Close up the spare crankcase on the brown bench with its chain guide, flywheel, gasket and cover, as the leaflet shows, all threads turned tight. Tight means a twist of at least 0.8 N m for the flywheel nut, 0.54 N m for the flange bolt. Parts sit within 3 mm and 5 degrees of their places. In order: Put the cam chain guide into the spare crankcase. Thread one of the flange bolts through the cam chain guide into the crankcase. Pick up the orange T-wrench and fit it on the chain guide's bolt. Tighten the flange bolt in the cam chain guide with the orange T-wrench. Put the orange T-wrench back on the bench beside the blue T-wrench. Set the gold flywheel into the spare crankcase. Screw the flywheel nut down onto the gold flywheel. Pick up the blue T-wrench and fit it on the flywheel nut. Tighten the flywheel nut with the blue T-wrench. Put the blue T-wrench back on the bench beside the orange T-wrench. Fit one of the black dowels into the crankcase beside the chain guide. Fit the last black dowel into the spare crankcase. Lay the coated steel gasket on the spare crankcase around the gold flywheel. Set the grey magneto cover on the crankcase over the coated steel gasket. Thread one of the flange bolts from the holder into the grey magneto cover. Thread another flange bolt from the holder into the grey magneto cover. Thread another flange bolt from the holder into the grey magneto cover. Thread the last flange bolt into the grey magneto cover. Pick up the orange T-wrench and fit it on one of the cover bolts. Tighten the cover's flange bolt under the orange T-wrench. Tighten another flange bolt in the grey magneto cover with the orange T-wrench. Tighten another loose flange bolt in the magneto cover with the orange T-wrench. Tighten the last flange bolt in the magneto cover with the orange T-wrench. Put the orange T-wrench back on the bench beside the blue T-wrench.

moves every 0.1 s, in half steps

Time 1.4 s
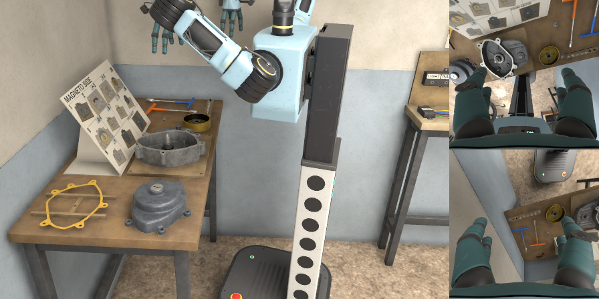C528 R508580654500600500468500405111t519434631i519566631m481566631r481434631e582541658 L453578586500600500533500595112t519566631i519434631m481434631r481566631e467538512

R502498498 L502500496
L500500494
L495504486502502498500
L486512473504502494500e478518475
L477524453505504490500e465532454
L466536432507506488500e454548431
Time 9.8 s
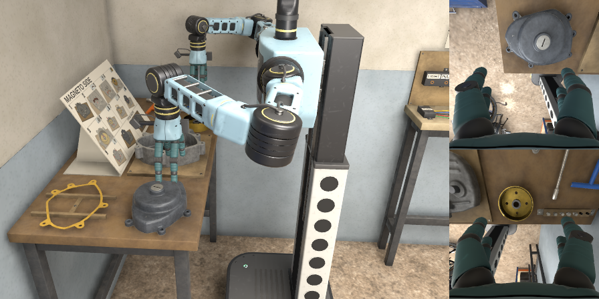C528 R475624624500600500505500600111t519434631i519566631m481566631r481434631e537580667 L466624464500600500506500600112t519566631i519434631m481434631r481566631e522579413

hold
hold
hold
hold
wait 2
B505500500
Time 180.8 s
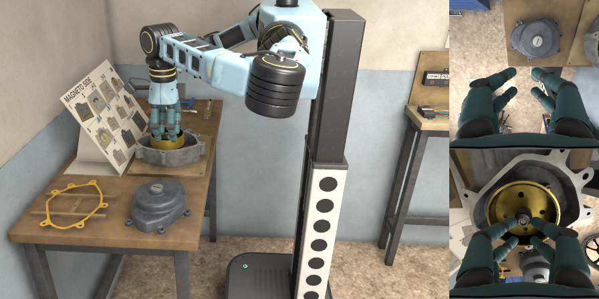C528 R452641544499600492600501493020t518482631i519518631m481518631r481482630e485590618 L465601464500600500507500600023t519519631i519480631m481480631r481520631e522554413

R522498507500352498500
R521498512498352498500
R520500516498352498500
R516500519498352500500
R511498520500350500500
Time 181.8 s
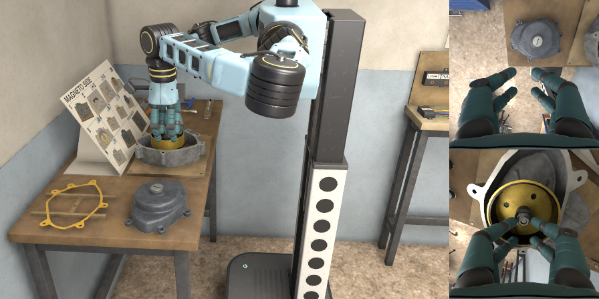C528 R456641550508600504458500591020t518482631i519518631m481518631r481482630e481579619 L465602464500600500507500600023t519519631i519480631m481480631r481520631e522554413

R487498515500352498500
R484498512500352498500
R481498506498352500500
R480498504498352500500
R482500500500350500500
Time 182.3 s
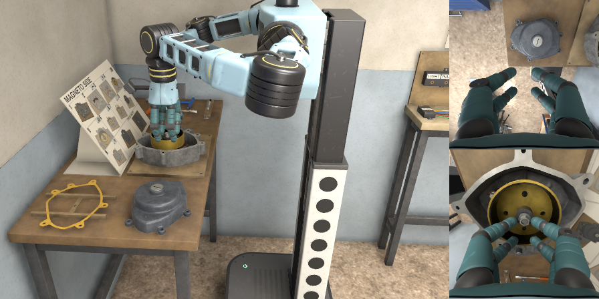C528 R452641553501600509400501505020t518482631i519518631m481518631r481482630e479573619 L465602464500600500507500600023t519519631i519480631m481480631r481520631e522554413

R483498496500358500500
R489498494500400500500
R493498497500446500500t500504500i500495500m500496500r500503500
hold
Rt500504500
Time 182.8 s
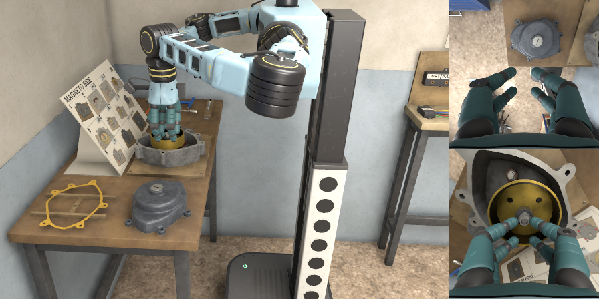C528 R449641552495600507425501434015t518484631i519515631m481516631r481484630e478571618 L465602464500600500507500600023t519519631i519480631m481480631r481520631e522554413

R503500503t500504500i500495500m500496500r500503500
Rt500504500i500501500m500496500r500503501
Rt500499500i500501500r500503501
Rt500499500r500504500
Rt500504498i500491497m500495498r500505498
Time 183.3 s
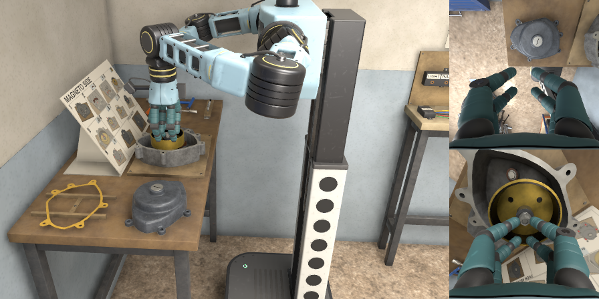C528 R449641552495600507425501434013t518486631i519516631m481511631r481488631e478571619 L465601464500600500507500600023t519519631i519480631m481480631r481520631e522554413

Rt500510497i500483494m500488495r500511495
Rt500514494i500478490m500483491r500516491
Rt500512495m500487493r500513493
Rt500512495
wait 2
R509498504500548500500
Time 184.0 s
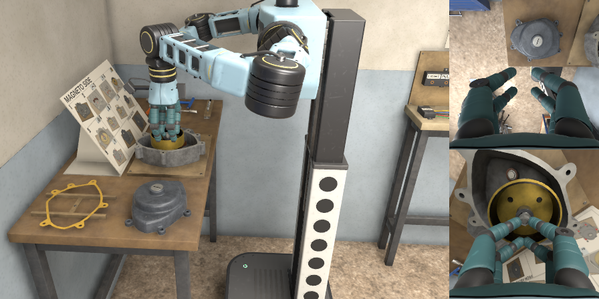C528 R449641552495600507425501434008t518489630i519514631m481505628r481494628e478571619 L465602464500600500507500600023t519519631i519480631m481480631r481520631e522554413

R516498509500598500500
R522498507500634500500
R524498505500646500500e506526499
R525498501500648500500e508530500
R524498497500648500500
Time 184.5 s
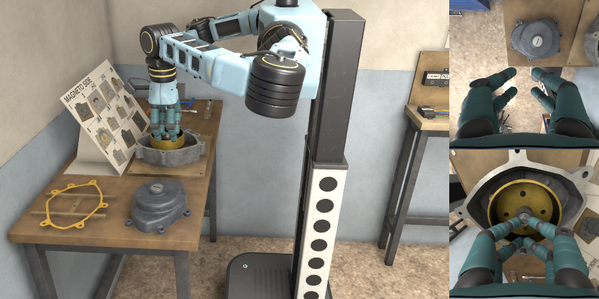C528 R453641553503600508403501525008t518489630i519514631m481505628r481493628e479575619 L465601464500600500507500600023t519519631i519480631m481480631r481520631e522554413

R523500493500648502500
R520500488502648502500
R515498484502650500500
R511498483500650500500
R506498482500650500500
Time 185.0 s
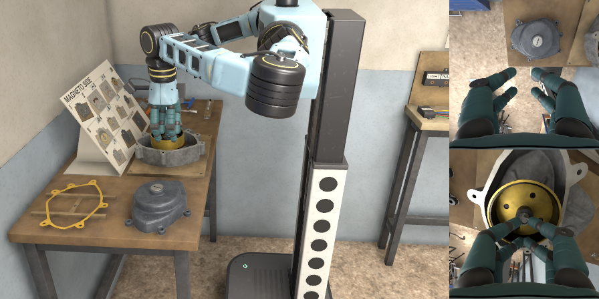C528 R456641549509600502477500597008t518489631i519513631m481505628r481493628e481580619 L465602464500600500507500600023t519519631i519480631m481480631r481520631e522554413

R502498481500648502500
R498500482500648500500
R494500483500648500500
R491500486500650500500
R488498490500650500500
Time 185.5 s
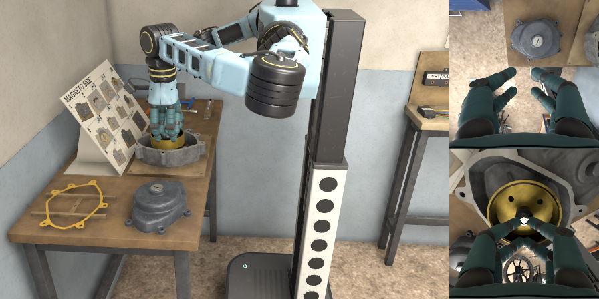C528 R455641545506600493576500565008t518488631i519513631m481505628r481493628e483585619 L465602464500600500507500600023t519519631i519480631m481480631r481520631e522554413

R484498493500650502500
R483500498500648502500
R482500502502648500500e512530489
R483500506500648500500
R484500512500650500500
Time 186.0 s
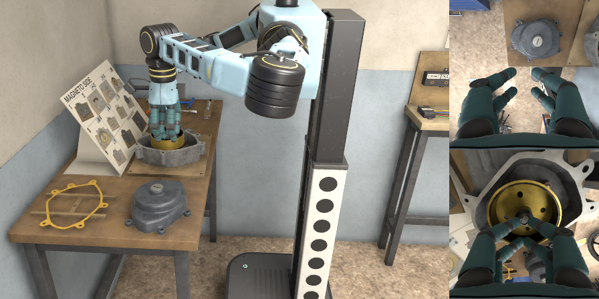C528 R451641544497600492596500474008t518488631i519513631m481505628r481493628e486591618 L465602464500600500507500600023t519519631i519480631m481480631r481520631e522554413

R487498515500650500500
R490498519502650500500
R494498520502640500500
R498498517502600502500
R502500510500554502500t501510496i500485494m500492496r500509496
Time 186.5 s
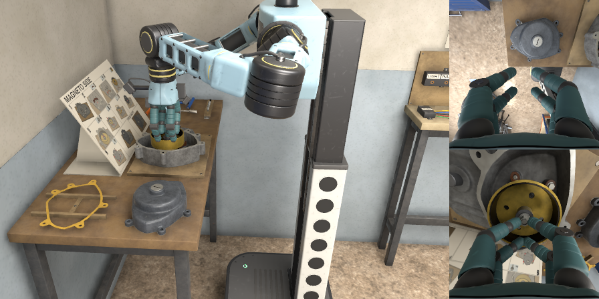C528 R447641547492600498524501403008t518488631i519513631m481505628r481493628e488596616 L465602464500600500507500600023t519519631i519480631m481480631r481520631e522554413

R503498505t500503499i500495498m500497499r500503499
Rt500499500i500501500m500501500r500499500
Rt500497500i500503500m500503500r500497500
Rt500495500i500504500m500505500r500495500
hold
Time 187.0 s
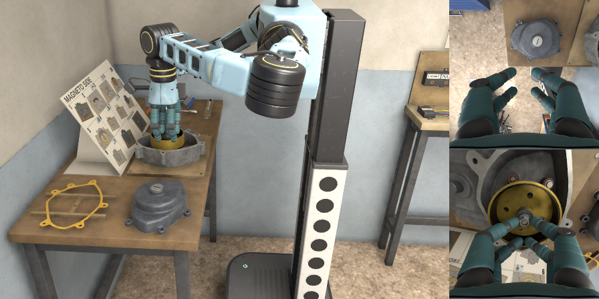C528 R448641548491600499520501402015t518485631i519516631m481508628r481490629e489596615 L465601464500600500507500600023t519519631i519480631m481480631r481520631e522554413

Rm500505501r500496501
Rm500506502r500495502
Rt500499500m500507502r500495502
Rr500495501
R502500502500492500500m500504501r500497501
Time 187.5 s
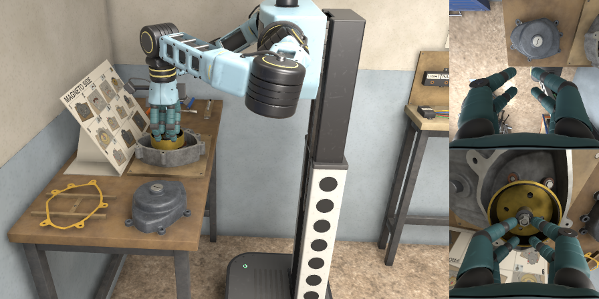C528 R448641548491600499520501402020t518482631i519518631m481516630r481483630e489596615 L465602464500600500507500600023t519519631i519480631m481480631r481520631e522554413

R505500495500452500500
R508500488500406500500
R511498485500370500500r500499500
R515498486500356500500
R520498489498352500500
